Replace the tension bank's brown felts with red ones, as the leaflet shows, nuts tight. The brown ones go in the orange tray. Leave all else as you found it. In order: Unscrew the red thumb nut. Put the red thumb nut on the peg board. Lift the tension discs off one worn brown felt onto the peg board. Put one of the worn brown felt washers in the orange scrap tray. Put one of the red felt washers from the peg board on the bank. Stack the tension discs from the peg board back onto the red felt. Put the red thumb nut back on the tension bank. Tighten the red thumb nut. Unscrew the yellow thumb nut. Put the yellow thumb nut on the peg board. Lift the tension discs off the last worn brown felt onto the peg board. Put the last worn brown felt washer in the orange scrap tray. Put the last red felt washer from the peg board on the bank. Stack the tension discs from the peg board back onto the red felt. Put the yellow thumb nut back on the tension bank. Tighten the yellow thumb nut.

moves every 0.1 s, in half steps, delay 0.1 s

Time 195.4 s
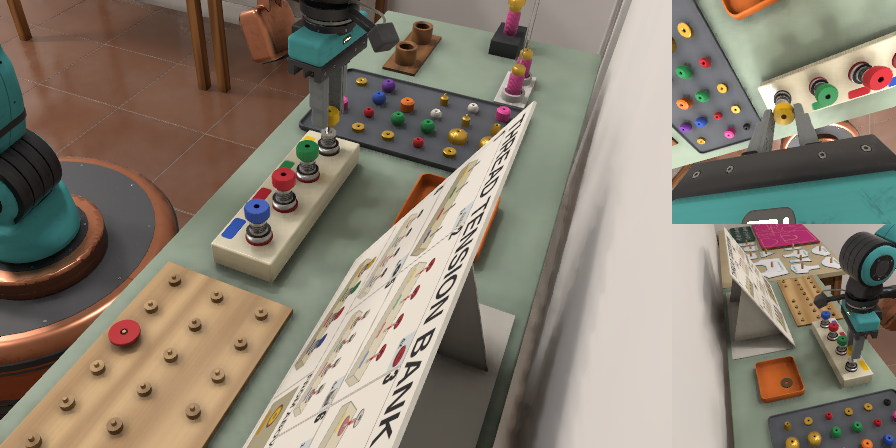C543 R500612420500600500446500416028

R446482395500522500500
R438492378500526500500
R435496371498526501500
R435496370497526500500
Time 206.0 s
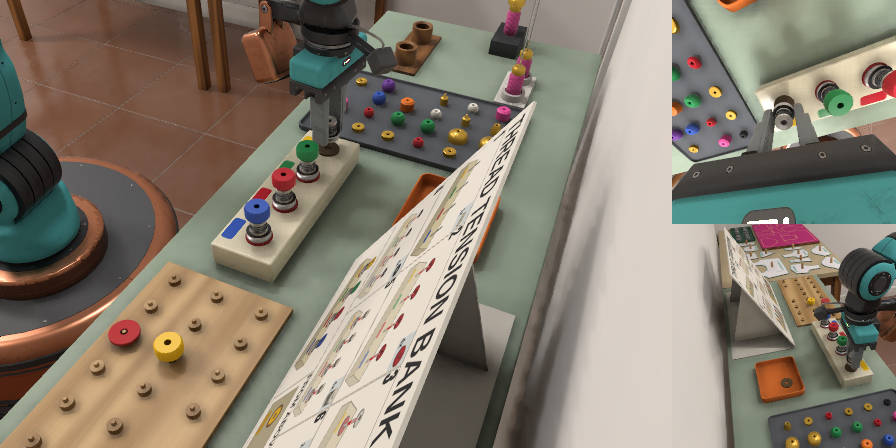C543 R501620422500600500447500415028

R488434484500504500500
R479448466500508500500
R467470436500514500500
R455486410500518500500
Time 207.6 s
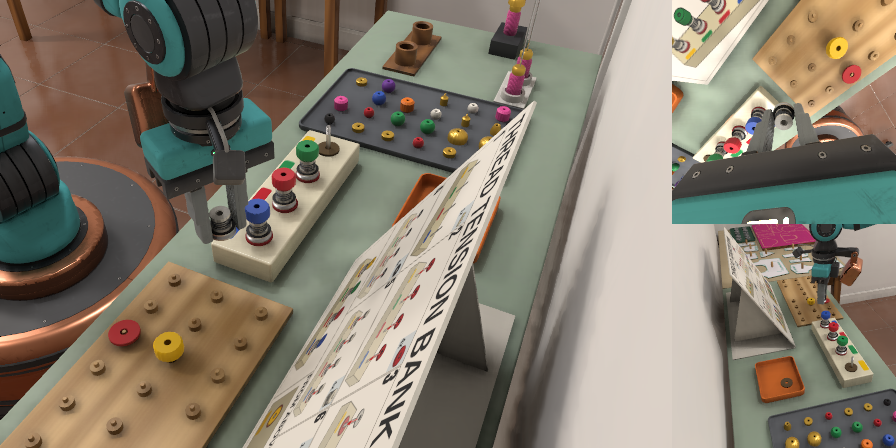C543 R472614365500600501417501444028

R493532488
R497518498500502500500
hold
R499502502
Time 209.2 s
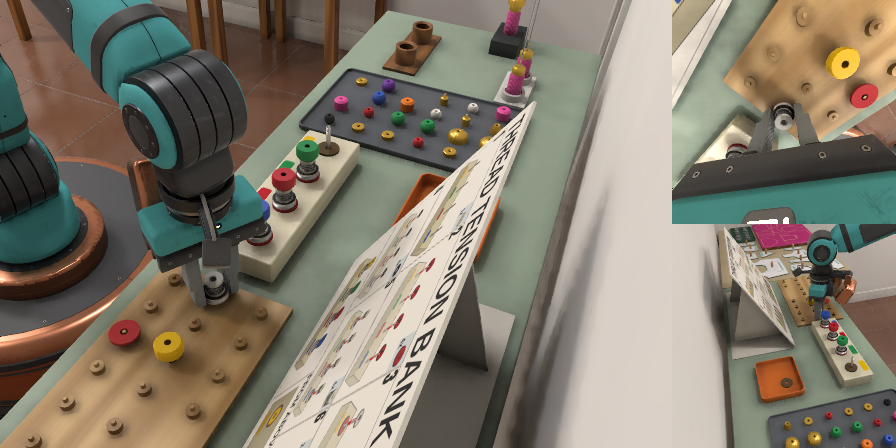C543 R470631361500600500415500447028

R499498502500500500514
R499498502500500500513
hold
hold
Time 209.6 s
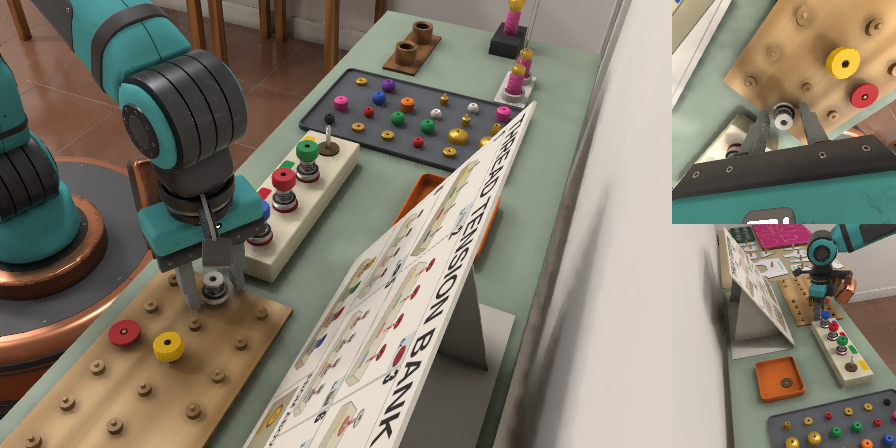C543 R470631361500600500415500447041

R497496501
R497482501
R499464502
R501434506
R507412511500498500500
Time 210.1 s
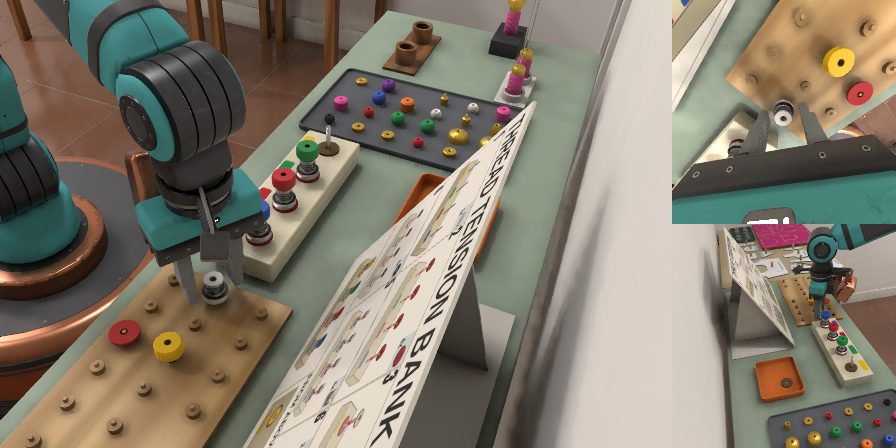C543 R470628361500600500415500447041

R513402525500494500500
R519408541500490500500
R525430557500488500500
R533450570500486500500
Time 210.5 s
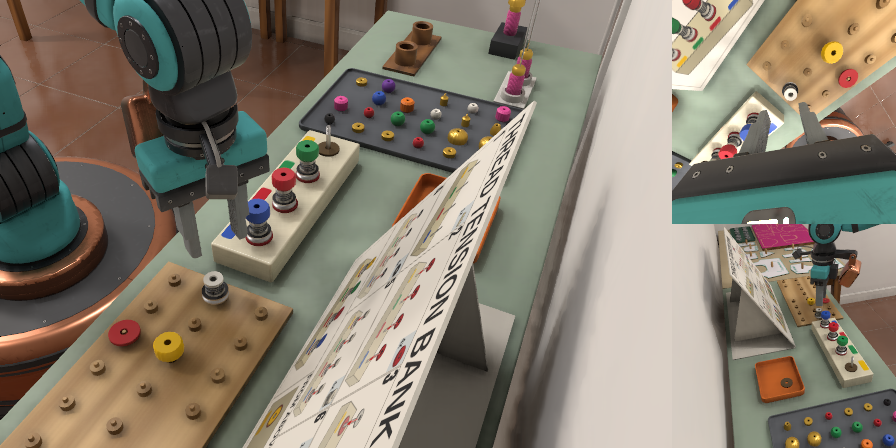C543 R472613365500600500417500444041

R542474587500482500500
R549486602500478500500
R555494615500476500500
R558496622501474498500
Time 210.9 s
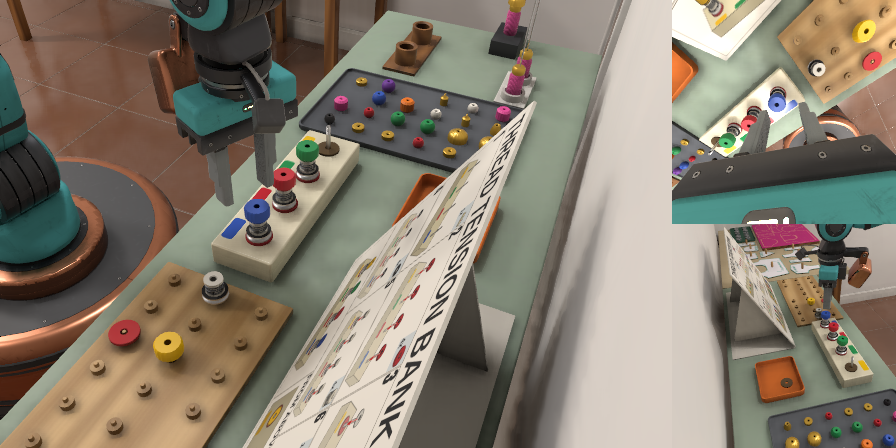C543 R481608382500600499425499434041

R560498625501474498500
R561498624501474499500
R562496624501474499500
R559498622501474499500
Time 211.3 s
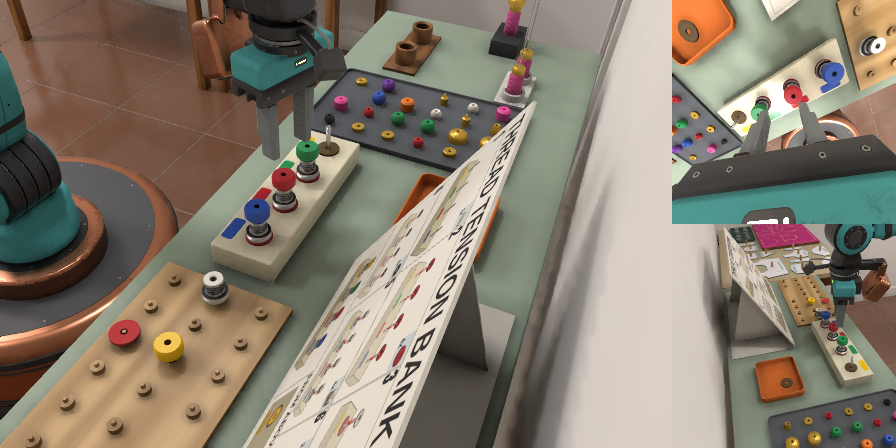C543 R490608401500600499434499425041

R553500610502476499500
R544508593502480499500
R532516565502486499500
R518524541502492499500
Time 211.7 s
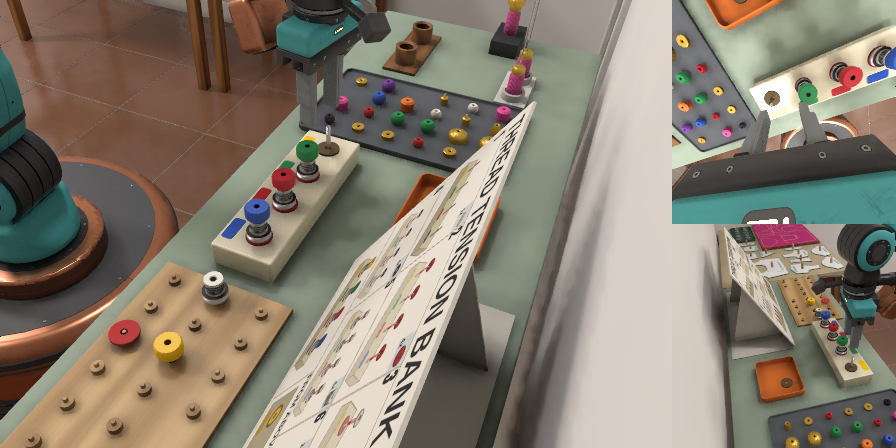C543 R499609418500600499445499417041

R507522519
R501516509500498500500
hold
R498502501
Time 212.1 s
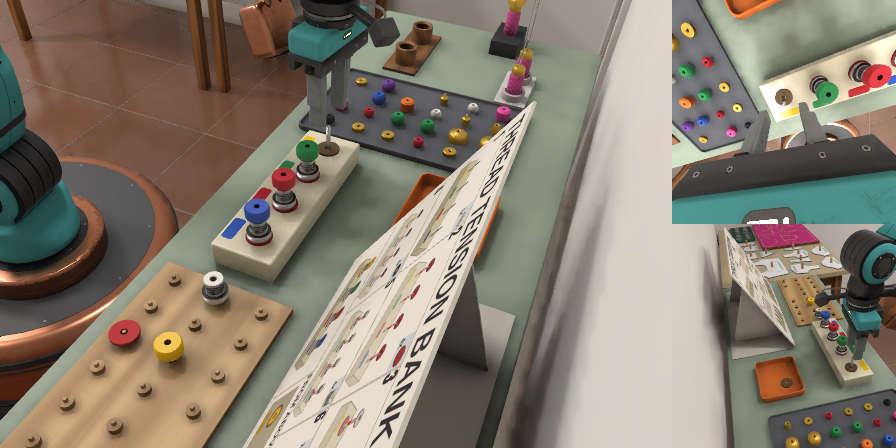C543 R501613422500600500447500415041

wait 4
R497496499
hold
hold
R497510499
R497526499502500499500
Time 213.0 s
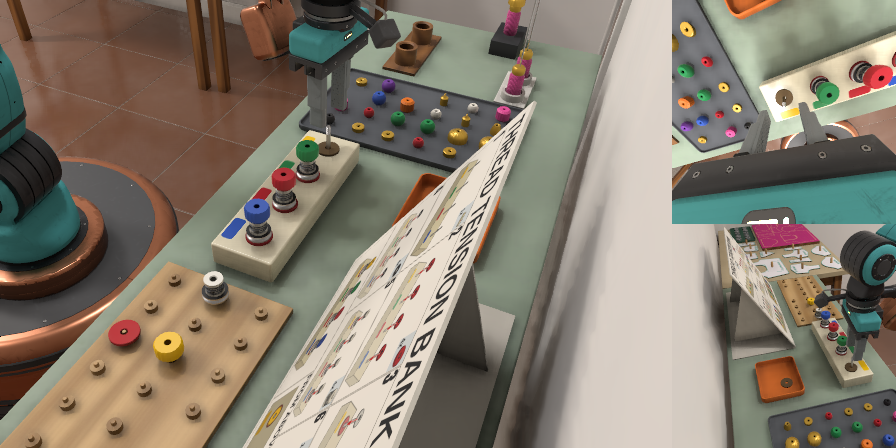C543 R501613422500600500447500415041

R497548499
R497558499
R497556499
R496544500
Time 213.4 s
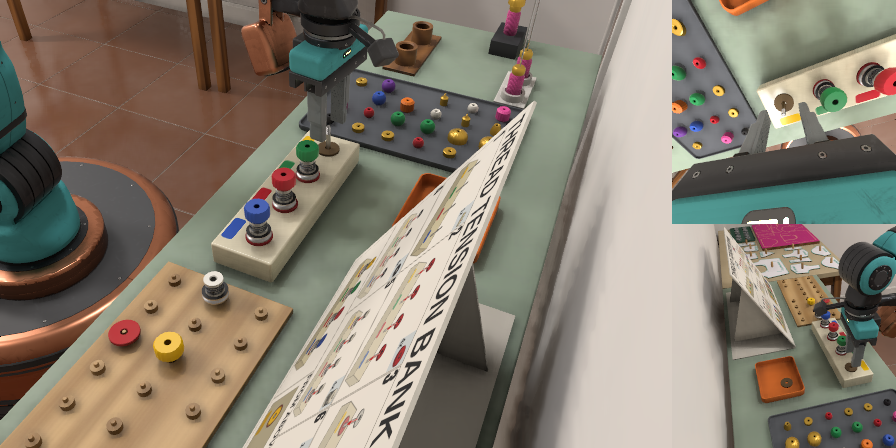C543 R501620422500600500447500415041

R497526502
R497514502
hold
hold
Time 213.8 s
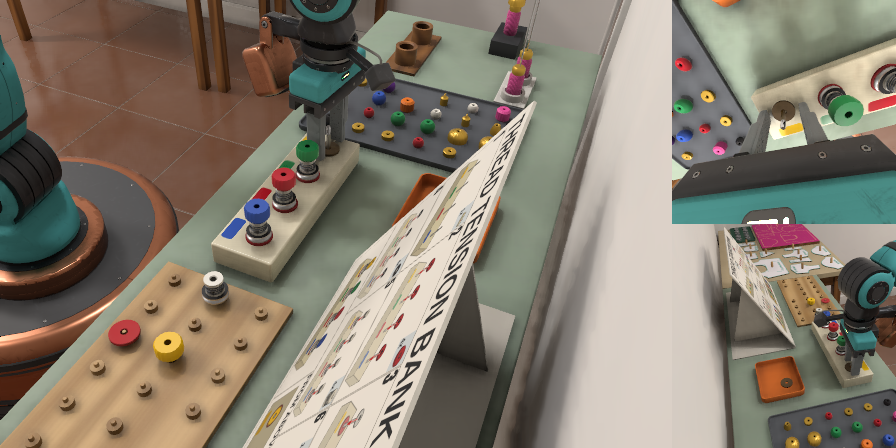C543 R501626422500600500447500415041

R499498498
R499498498500500500485
hold
hold
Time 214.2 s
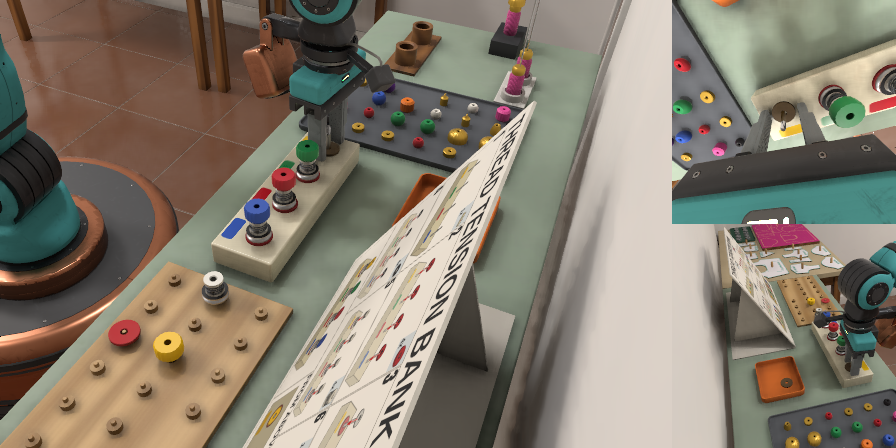C543 R501626422500600500447500415031

hold
R497498499500500500494
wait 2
R498482501
R498464501
R497442499
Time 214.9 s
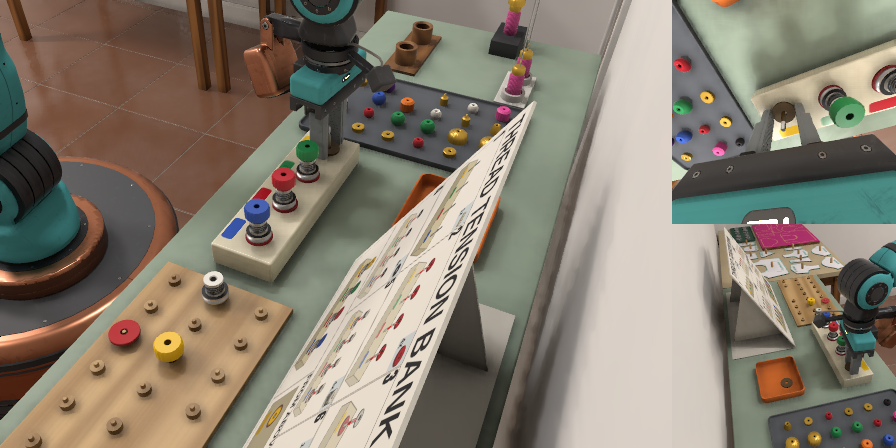C543 R501625422500600500447500415031

R497430499
R497420499
R503418498
R517432489
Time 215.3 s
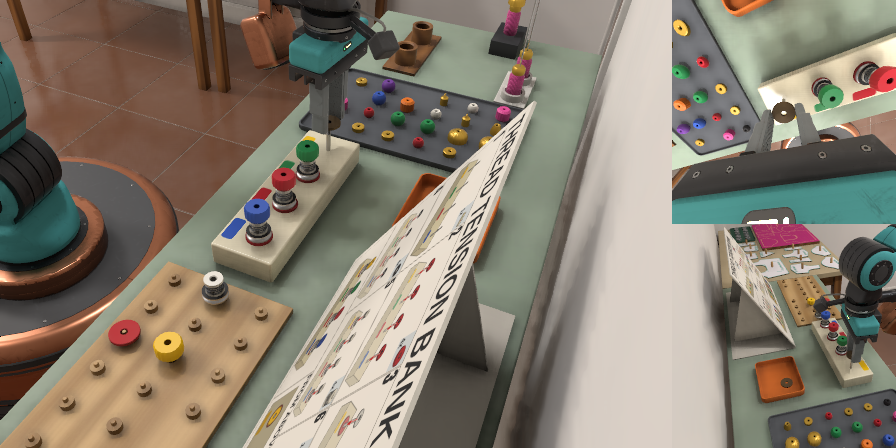C543 R501614422500600500447500415031

R537456480500502500500
R567486463
R593508449500504500500
R610522438500504500500
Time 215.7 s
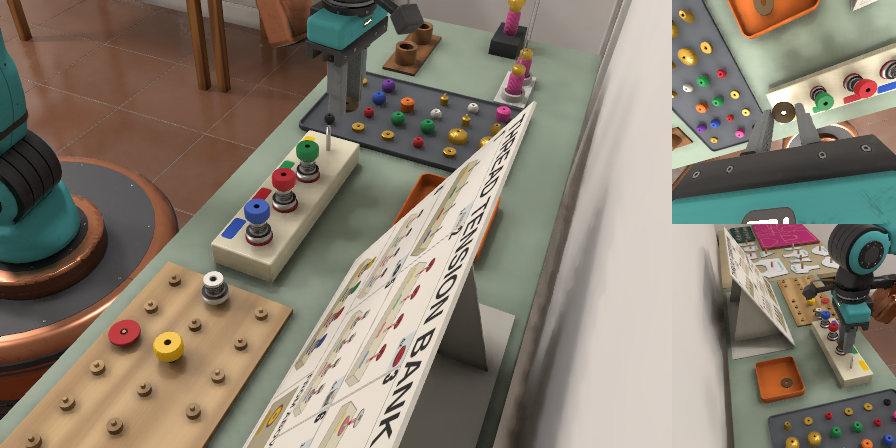C543 R510608417500600500446500416031

R616528429499506498500
R613528425499506498500
R610528423499506498500
R601530428
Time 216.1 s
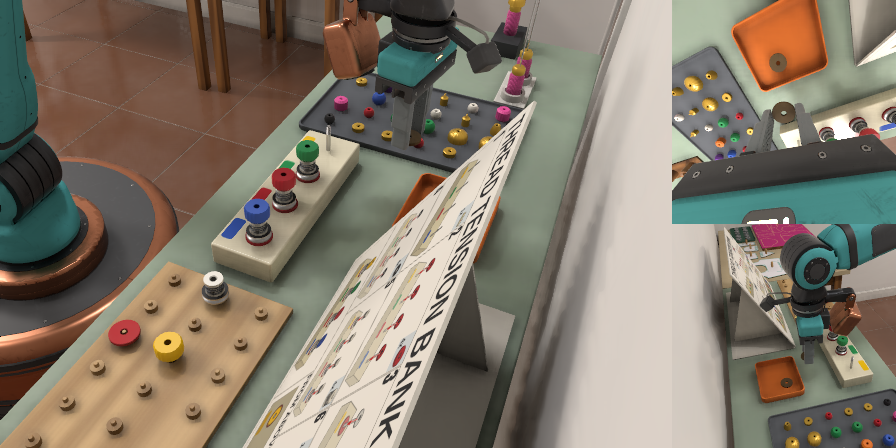C543 R528612406499600500444500417031

R588532433499504498500
R561534451
R536534468
R515526487
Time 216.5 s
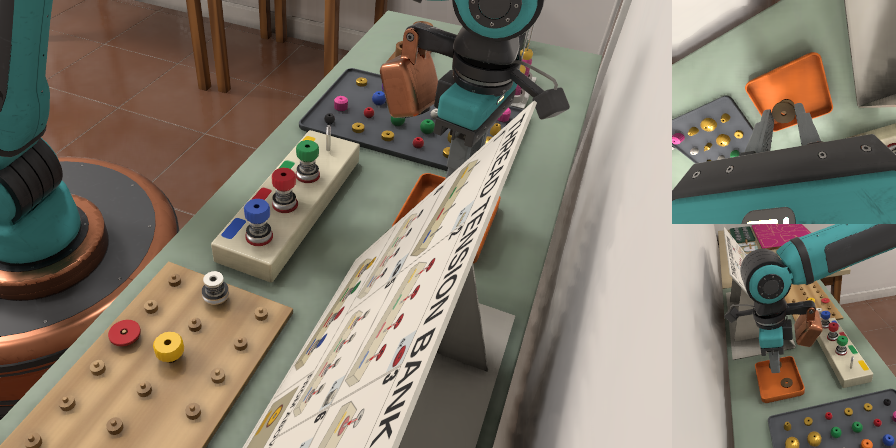C543 R543619395500600500442500418031

R504516495
hold
hold
hold
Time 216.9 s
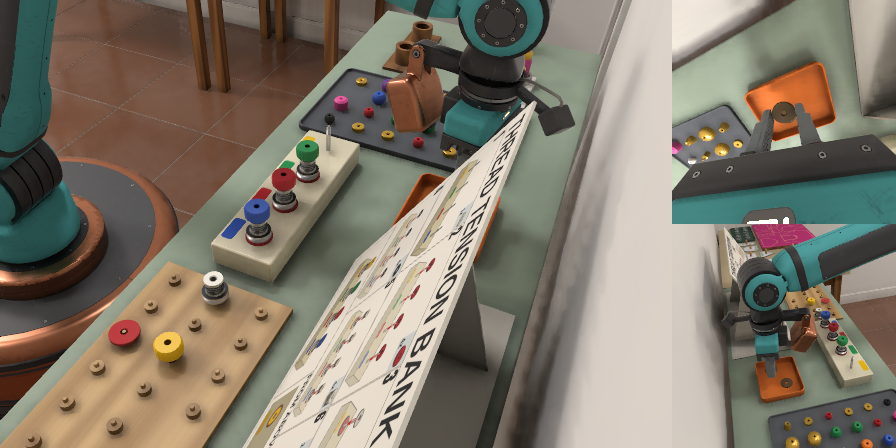C543 R544621395500600500442500418031

hold
R498510501
R498524501
R498544501
R497554500
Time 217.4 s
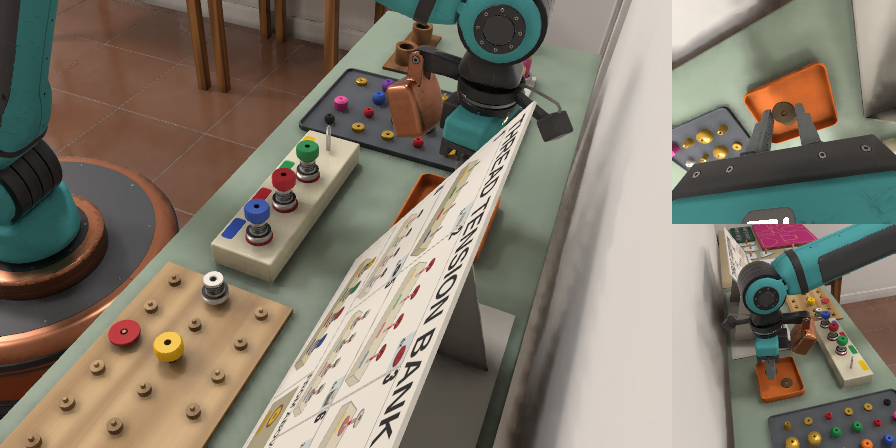C543 R544624395500600500442500418031

R497550500
R497540500
R498522501
R498512501
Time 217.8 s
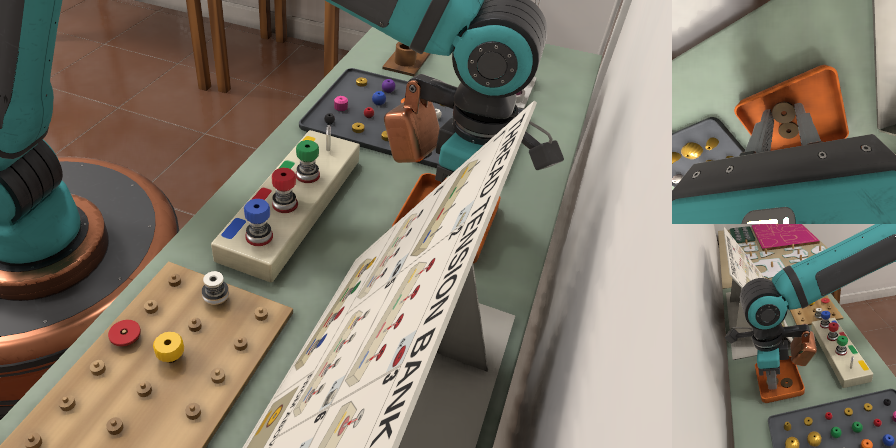C543 R544633395500600500442500418031

hold
hold
hold
hold
R497496500500500500515
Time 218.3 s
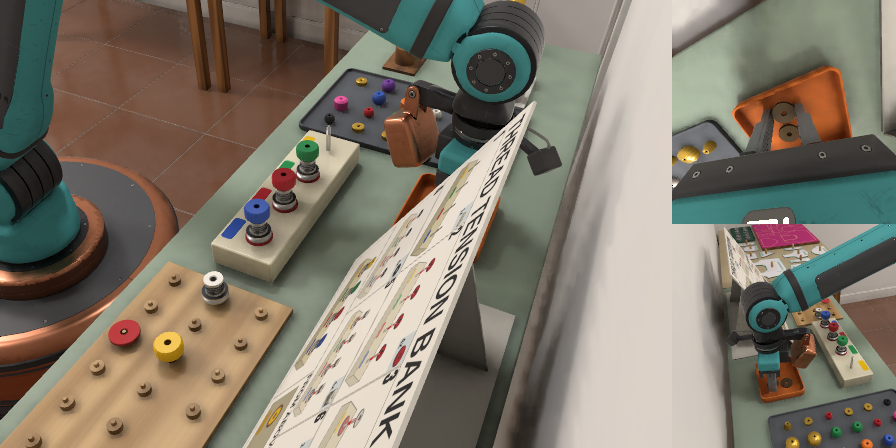C543 R544634395500600500442500418031

R497496500500500500510
hold
hold
R497488500
R497472500
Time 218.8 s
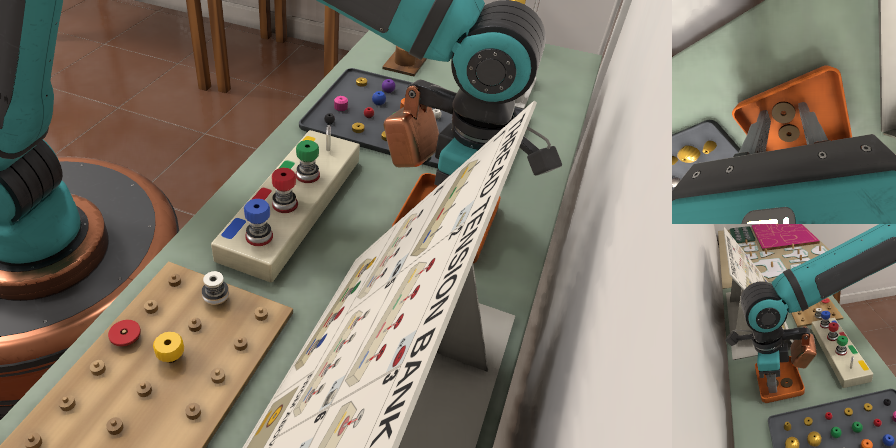C543 R544634395500600500442500418041

R493454500
R485440503500502500500
R466436504500506500500
R439442507500510500500
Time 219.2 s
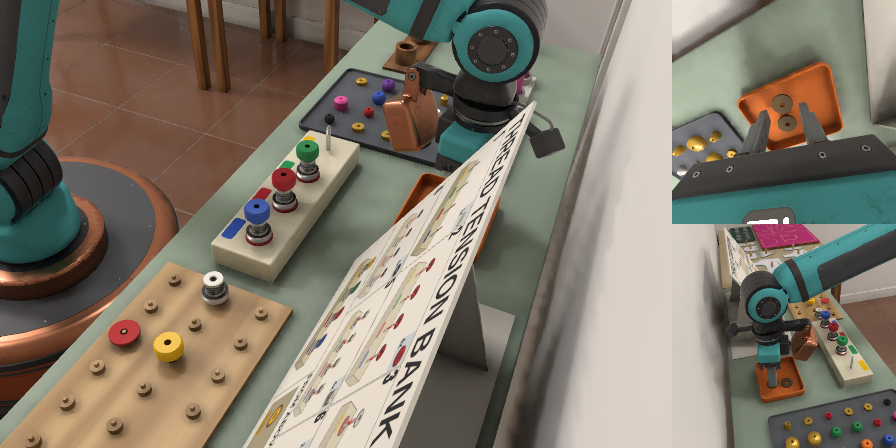C543 R542625395500600500441500419041

R407450505500512500500
R384454505500516500500
R369456501500518500500
R364458494500520500500
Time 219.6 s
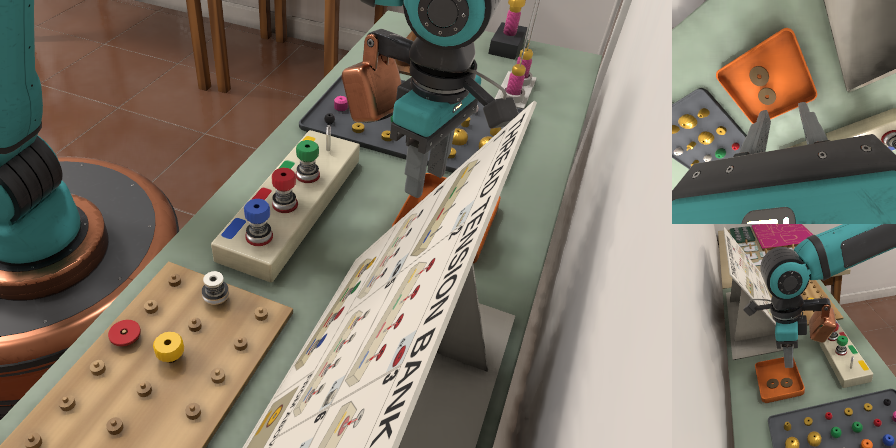C543 R528619396500600500436500423041

R363458486500518500500
R364462476500518500500
R365468467500518500500
R365478457500520500500
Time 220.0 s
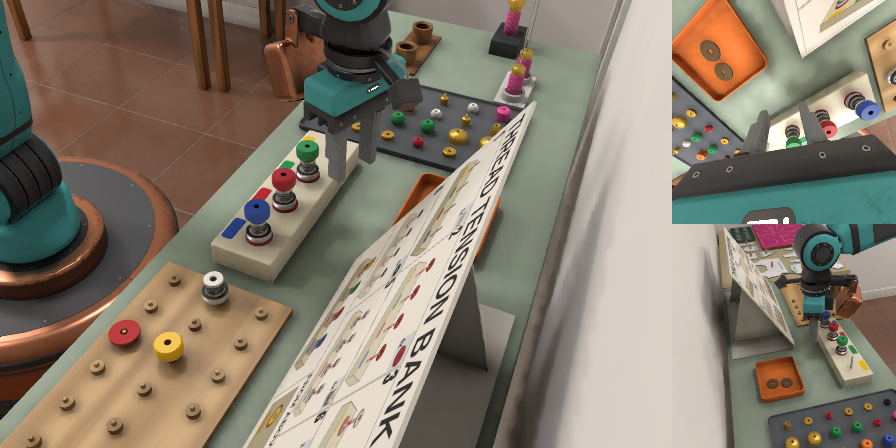C543 R505612393501600500428500431041

R368488448501520501500
R373494439500520503500
R378498428500520503500
R385500420499520502500
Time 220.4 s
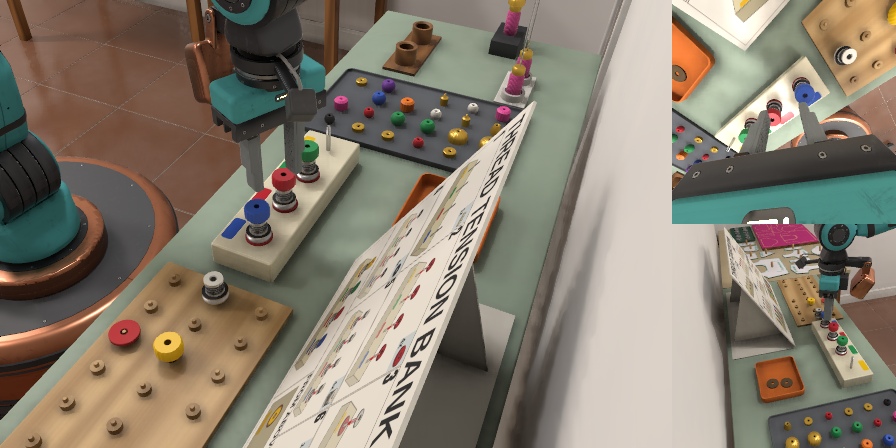C543 R483610384501600501420501440041

R389506411499520502500
R395516406499520502500
R403522399499520502500
R410528394499518502500
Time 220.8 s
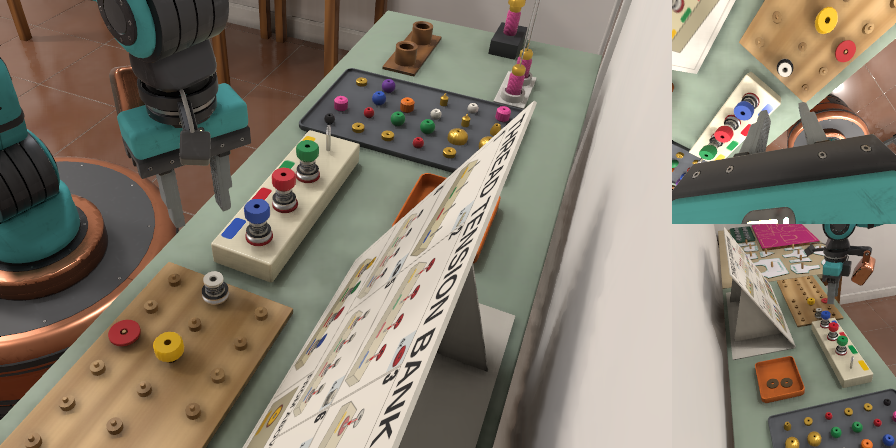C543 R463613368501600501413501451041

R420530395499518502500
R430532402497516501500
R448534420497514501500
R466536444
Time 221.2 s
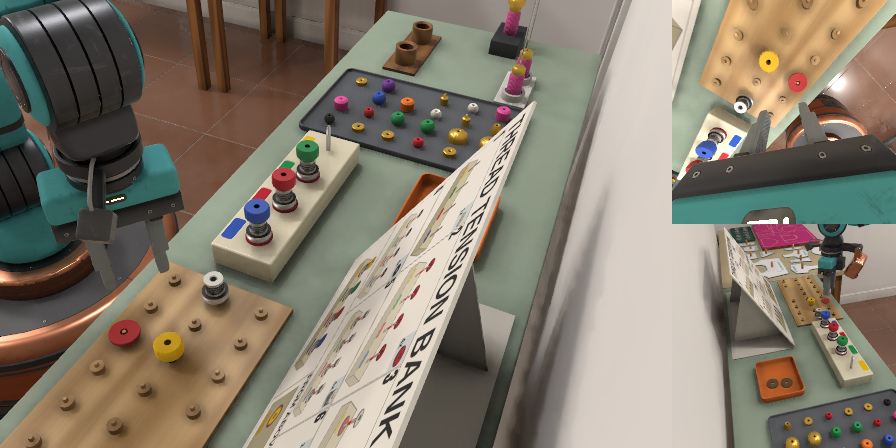C543 R451617353501600501409501459041

R483532469
R493522486499502502500
R497512497
hold
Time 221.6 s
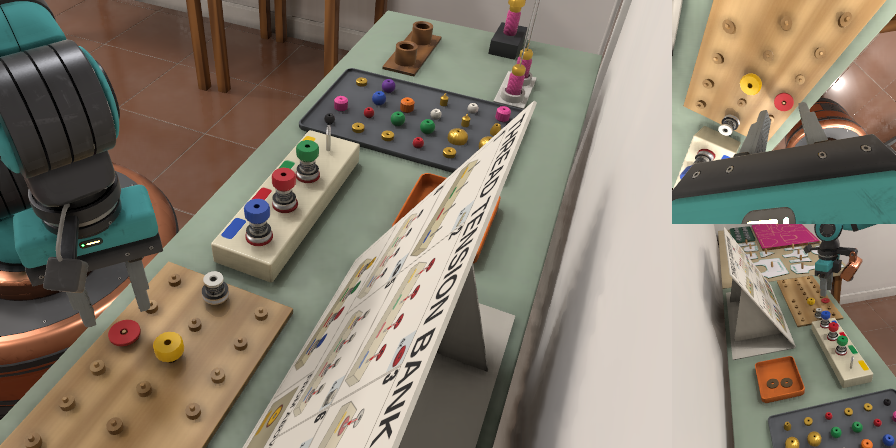C543 R448623347500600500408500461041

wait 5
R501498503
hold
hold
hold
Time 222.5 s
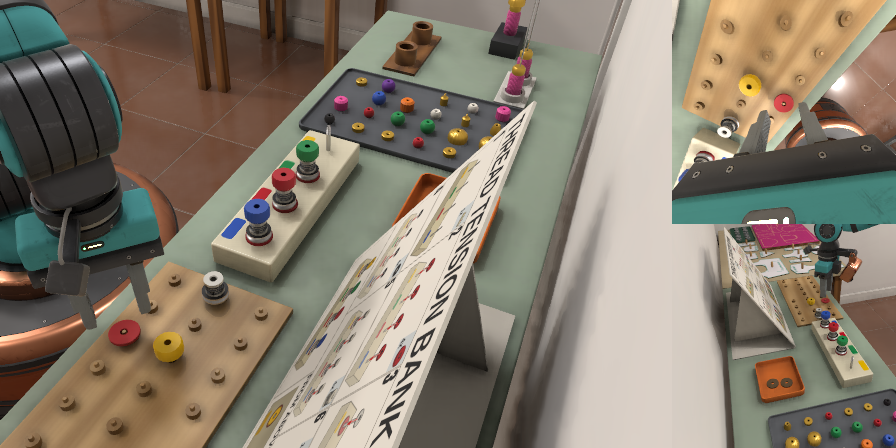C543 R448623347500600500408500462041

R499512502
R499526502
R501538503
R501538503
